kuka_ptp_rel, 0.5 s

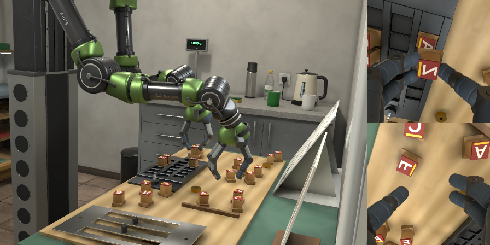R joints -4 24 68 23 -62 146, 655 -139 91, -7 2 -100, -82 -56 5, 48, tips 0 -34 146, 12 32 147, -12 32 147. L joints -28 0 102 -23 -72 -142, 481 54 103, -3 0 -100, 99 15 -3, 19, tips 0 18 145, 12 -18 147, -12 -19 146. Torso joints 766. Base. Camera 937 -1173 442, -37 91 -19, 92 39 5

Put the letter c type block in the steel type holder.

R: PTP_REL {A1 1.94, A2 3.18, A3 -5.80, A4 -3.98, A5 5.07, A6 5.39}
R: GRIP(48.6)
L: PTP_REL {A1 -0.35, A2 -0.40, A3 0.45, A4 1.53, A5 0.67, A6 -2.37}
L: GRIP(3.8)
